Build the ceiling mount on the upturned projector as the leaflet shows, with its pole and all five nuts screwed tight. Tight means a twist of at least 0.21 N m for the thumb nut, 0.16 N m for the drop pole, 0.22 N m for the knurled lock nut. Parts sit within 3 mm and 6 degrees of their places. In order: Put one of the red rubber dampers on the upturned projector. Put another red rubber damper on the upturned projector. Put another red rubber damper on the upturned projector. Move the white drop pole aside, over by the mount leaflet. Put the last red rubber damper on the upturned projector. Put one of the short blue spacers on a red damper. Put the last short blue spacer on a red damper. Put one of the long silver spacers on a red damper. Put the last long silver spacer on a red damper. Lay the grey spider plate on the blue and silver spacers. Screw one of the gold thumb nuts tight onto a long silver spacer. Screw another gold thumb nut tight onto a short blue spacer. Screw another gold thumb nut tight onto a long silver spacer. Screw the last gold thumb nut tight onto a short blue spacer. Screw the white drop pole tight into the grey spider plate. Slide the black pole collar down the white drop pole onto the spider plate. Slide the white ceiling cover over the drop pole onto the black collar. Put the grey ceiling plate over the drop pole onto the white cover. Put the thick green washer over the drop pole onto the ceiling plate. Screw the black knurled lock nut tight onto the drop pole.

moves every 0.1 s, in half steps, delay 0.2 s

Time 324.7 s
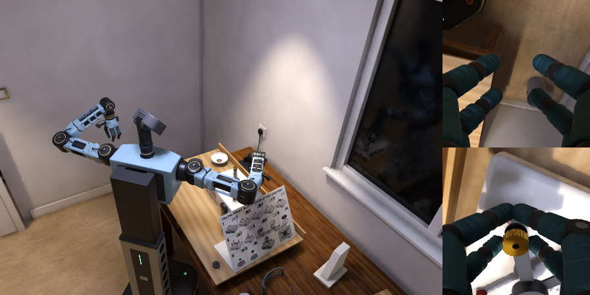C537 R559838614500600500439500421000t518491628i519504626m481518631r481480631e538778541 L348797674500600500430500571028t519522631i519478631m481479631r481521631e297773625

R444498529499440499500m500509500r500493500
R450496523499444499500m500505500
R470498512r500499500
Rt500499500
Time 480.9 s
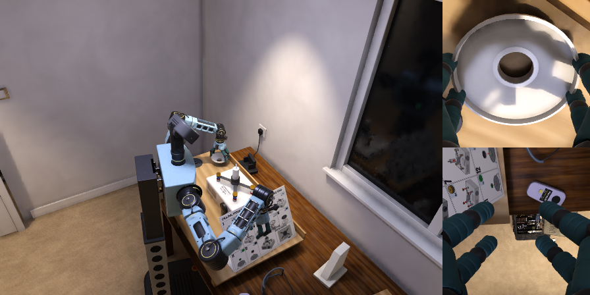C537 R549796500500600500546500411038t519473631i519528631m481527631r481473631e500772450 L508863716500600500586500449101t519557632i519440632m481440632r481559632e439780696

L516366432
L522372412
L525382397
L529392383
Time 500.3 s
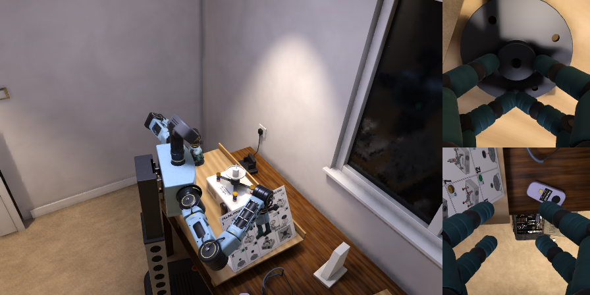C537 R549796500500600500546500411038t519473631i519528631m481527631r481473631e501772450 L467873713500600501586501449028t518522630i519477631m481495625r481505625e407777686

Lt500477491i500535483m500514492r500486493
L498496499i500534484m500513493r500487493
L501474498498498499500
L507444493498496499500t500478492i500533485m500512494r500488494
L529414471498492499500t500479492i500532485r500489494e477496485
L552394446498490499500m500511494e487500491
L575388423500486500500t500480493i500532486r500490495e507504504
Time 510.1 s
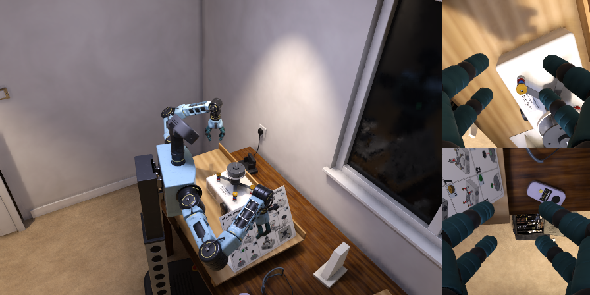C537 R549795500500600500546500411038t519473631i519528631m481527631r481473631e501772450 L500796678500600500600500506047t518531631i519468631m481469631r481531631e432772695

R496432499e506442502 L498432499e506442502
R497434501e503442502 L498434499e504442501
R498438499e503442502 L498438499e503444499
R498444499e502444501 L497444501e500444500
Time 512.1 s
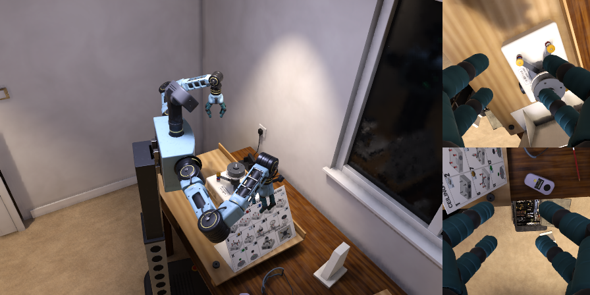C537 R549754500500600500546500411038t519473631i519528631m481527631r481473631e500731450 L500755678500600500600500506047t518531631i519468631m481469631r481531631e432731695

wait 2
B498501502
L497500501 B489504513
B475508530
B460512547
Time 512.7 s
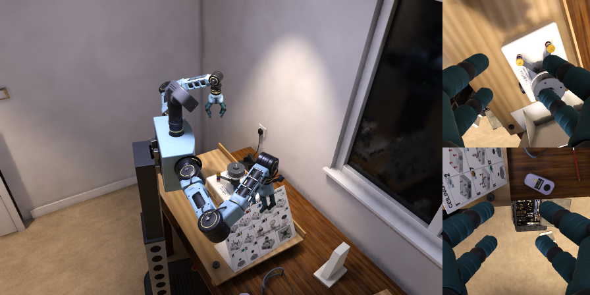C537 R549755500500600500546500411038t519473631i519528631m481527631r481473631e500731450 L499755678500600500600500506047t518531631i519468631m481469631r481531631e431731695

B451515558
B448516561
L492498501 B452515556
B462512545
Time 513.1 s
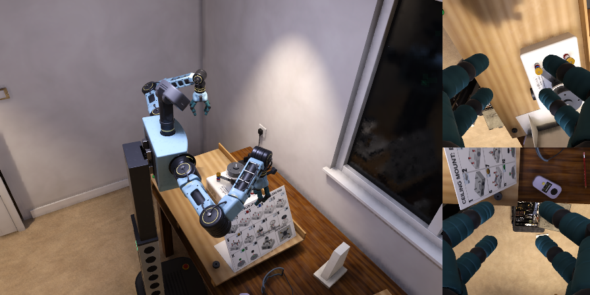C537 R542755513500600500556500417038t519473631i519528631m481527631r481473631e498731458 L471755684500600501598500518047t518531631i519468631m481469631r481531631e399731693

B476508529
hold
hold
hold
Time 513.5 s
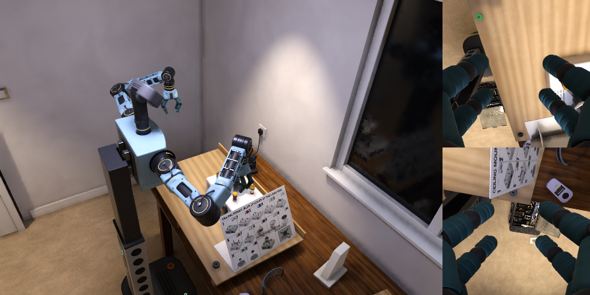C537 R527753527501600500567499426038t519473631i519528631m481527631r481473631e496731467 L434755686501600500595499531047t518531631i519468631m481469631r481531631e366731687

hold
hold
hold
hold
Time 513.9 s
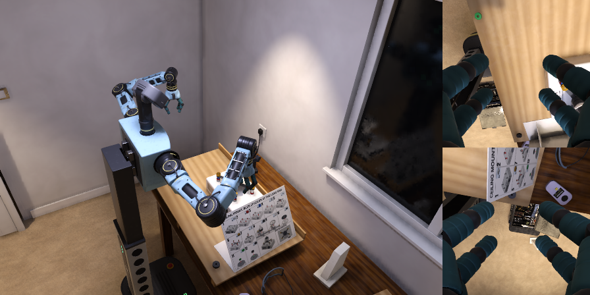C537 R532755528500600500567500426038t519473631i519528631m481527631r481473631e496731467 L438755687500600500595500531047t518531631i519468631m481469631r481531631e366731686

hold
hold
hold
hold
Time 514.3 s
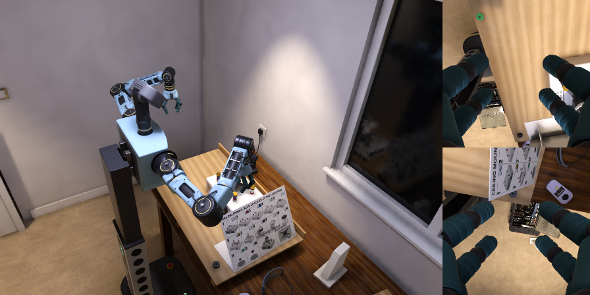C537 R529754527500600500567499426038t519473631i519528631m481527631r481473631e496731467 L435755687500600500595499531047t518531631i519468631m481469631r481531631e366731686

hold
hold
Lt500504501i500497501m500496501r500504501
Lt500514503i500487503m500486503r500514503
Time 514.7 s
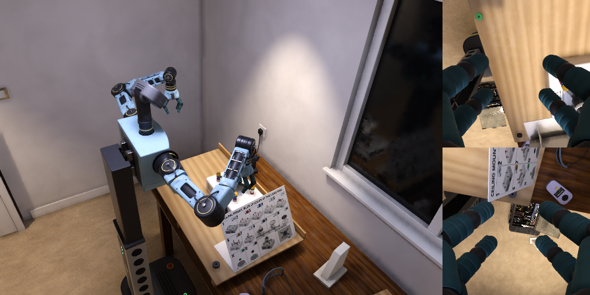C537 R530754528500600500567500426038t519473631i519528631m481527631r481473631e496731467 L436755687500600500595500531047t518531631i519468631m481469631r481531631e366731686

Lt500524503i500475502m500474502r500526502
Lt500525500i500473499m500473499r500530499
Lt500521497i500477497m500478497r500523497
hold
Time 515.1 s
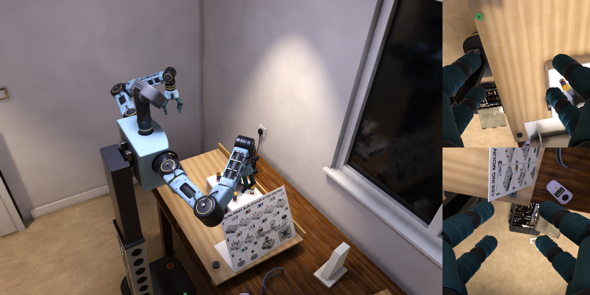C537 R530754528500600500567500426038t519473631i519528631m481527631r481473631e496731467 L436755687500600500595500531072t518545634i519457634m481456634r481543634e366731686

hold
hold
L489524502t501498500i500503500m500503500r500496500
L476552503t501487500i500512500m500512500r500488500
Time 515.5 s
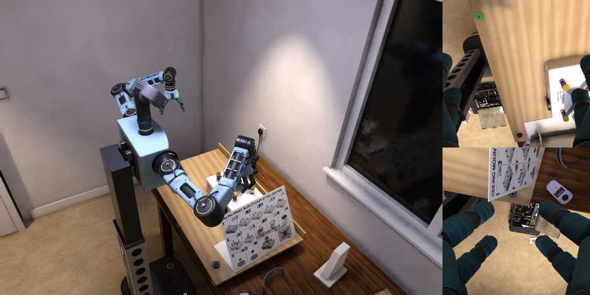C537 R530754528500600500567500426038t519473631i519528631m481527631r481473631e496731467 L436755687500600500595500531112t518565631i519435631m481435631r481565631e366731686

L459588505i500512500m500512500r500488500
L446612505500498500500t500488500i500511500m500511500r500489500
L439632503t500488499i500511500m500511500r500489500
Re500500500 L436642503500498500500t500488493i500511498m500511496r500488496e426514440
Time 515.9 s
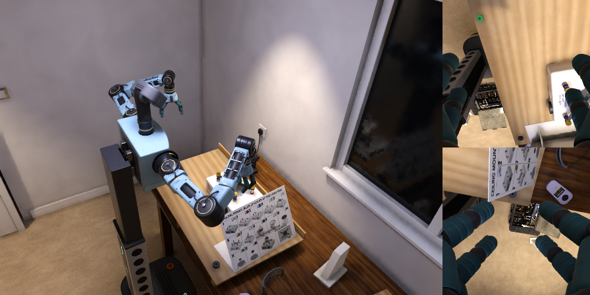C537 R530754528500600500567500426038t519473631i519528631m481527631r481473631e496731467 L434762687500600500595500531095t519555631i519443632m481444631r481556631e361733684

L438648499500498500500t500487487i500511493m500511491r500489491e434508441
L439650495500496500500t500484483i500513486m500515484r500485484e445504444
L440650489t500487486i500516483m500515484r500485484e459496456
Re501502501 L441650485t500491491i500513486m500512487r500488487e468494464
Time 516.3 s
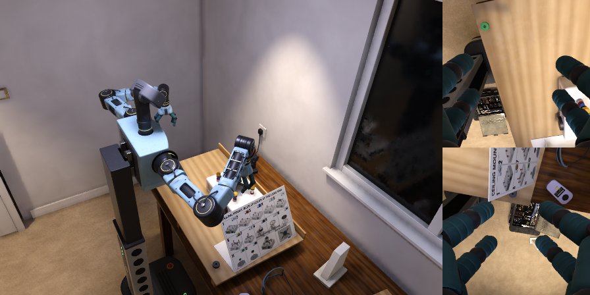C537 R530754527500600500567500426038t519473631i519528631m481527631r481473631e496731467 L424785688500600500595500533067t519539624i519456629m481457628r481543628e349735675

L443650478501498499500t500497497i500509490m500505494r500495495e483492481
Re500496500 L448650471501496499500t500499499i500503496m500503497r500497497e495494494
L453650462i500502498m500502498r500498498e509496513
Re500498500 L459650454t500498499i500502500m500503499r500497499e527502530
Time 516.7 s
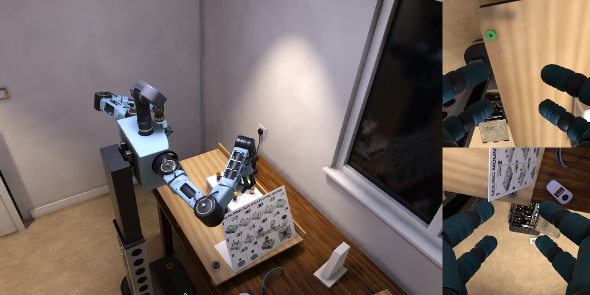C537 R530754527500600500567500426038t519473631i519528631m481527631r481473631e496731467 L415810686499600499594501534037t519526610i519473613m481472612r481528612e344734669

L461648447501498499500t500500499i500501499m500501499r500499499e551502551
L465646443501498499500t500498499i500503499m500503499r500497499e572506569
L468644443t500501500i500500499m500500499r500500499e592522576
L472638445499498499500
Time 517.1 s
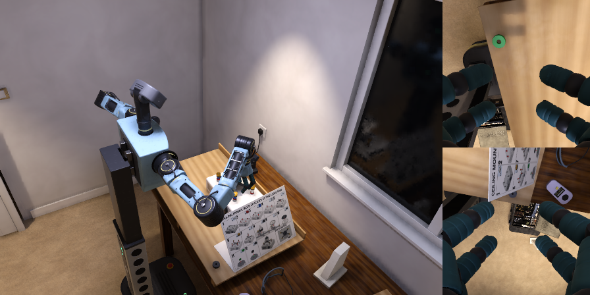C537 R530754527500600500567500426038t519473631i519528631m481527631r481473631e496731467 L408835680500600500593500536034t519525610i519475611m481475611r481526611e347734673

L481618458
L488592471i500499500
L492558485
L496528493
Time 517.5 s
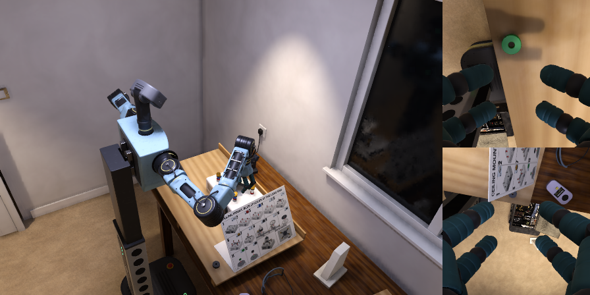C537 R530754528500600500567500426038t519473631i519528631m481527631r481473631e496731467 L404857672500600500593500537034t519525610i519475610m481475610r481525610e362739684

hold
hold
hold
hold
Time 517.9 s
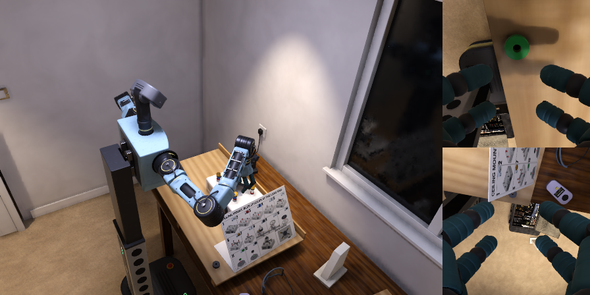C537 R530754528500600500567500426038t519473631i519528631m481527631r481473631e496731467 L403865670500600500593500537034t519525610i519475610m481475610r481525610e368743687

hold
L499514499
L499530499
L499548499e528536504
L500556500e531546502
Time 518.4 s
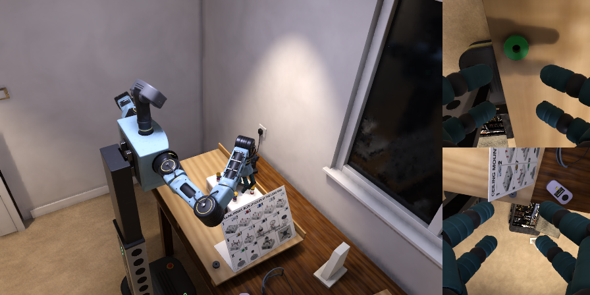C537 R530754528500600500567500426038t519473631i519528631m481527631r481473631e496731467 L403865670500600500593500537034t519525610i519475610m481475610r481525610e369744687

L499556499e528546499
L499548499
L499530499
hold
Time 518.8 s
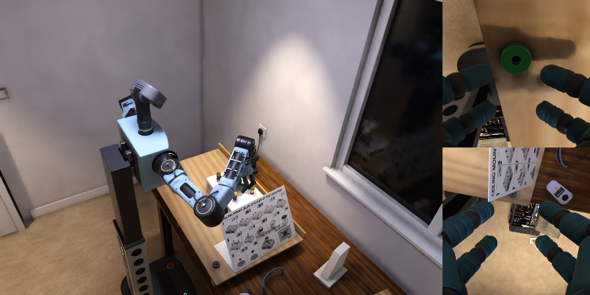C537 R530754528500600500567500426038t519473631i519528631m481527631r481473631e496731467 L403874670500600500593500537035t519525610i519475610m481475610r481525610e374750687

hold
hold
hold
L497502500
